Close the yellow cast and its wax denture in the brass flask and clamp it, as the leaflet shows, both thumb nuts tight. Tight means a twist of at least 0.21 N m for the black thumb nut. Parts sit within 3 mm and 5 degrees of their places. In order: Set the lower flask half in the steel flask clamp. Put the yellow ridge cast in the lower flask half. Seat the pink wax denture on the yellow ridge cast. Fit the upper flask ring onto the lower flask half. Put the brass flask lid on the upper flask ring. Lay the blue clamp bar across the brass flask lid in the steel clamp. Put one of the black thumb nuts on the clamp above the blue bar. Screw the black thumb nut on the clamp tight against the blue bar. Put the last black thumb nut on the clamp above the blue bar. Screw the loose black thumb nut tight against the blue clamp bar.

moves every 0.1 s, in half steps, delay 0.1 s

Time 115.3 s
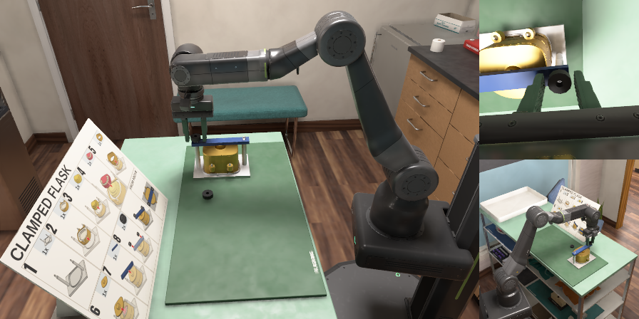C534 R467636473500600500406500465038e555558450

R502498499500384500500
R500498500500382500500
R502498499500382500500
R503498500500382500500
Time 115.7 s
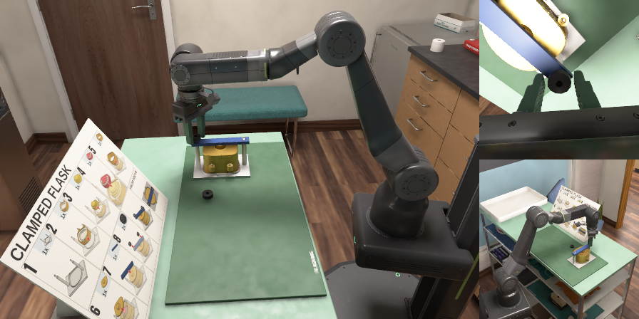C534 R467636472500600500459500409038e555558450

R503498500500382500500
R501498502500384500500
R502500499500384500500
R502500499501382502500
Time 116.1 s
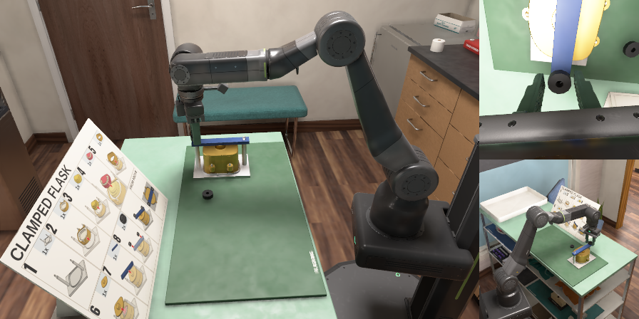C534 R467636472500600500545500411038e555558450

R503498500501382502500
R503498500500384500500
R503498500502384499500
R500498500500382500500
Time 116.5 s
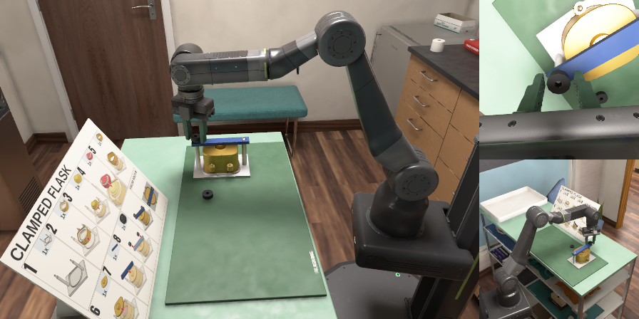C534 R467636472500600500599500490038e555558450

R502498499500382500500
R503500500500390500500
R503498500501404502500
R501498502501432502462
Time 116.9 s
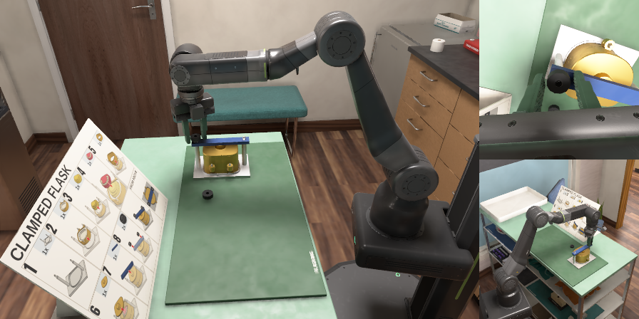C534 R467636473500600501578500562038e555558450

R502498499500470500500
hold
R503498500500500500500
hold
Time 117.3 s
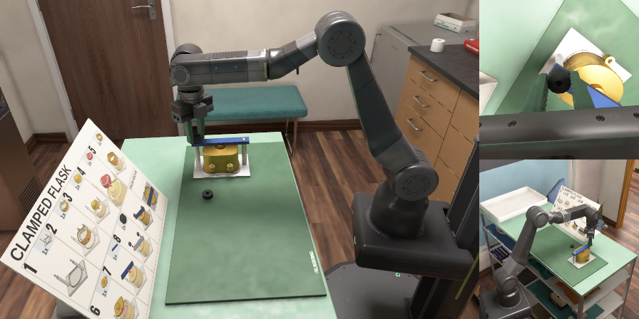C534 R467636472500600500573500568028e555558450

hold
R503498500500526500500
R503498500500574500500
R503498500500606500500
R503498500500616500500
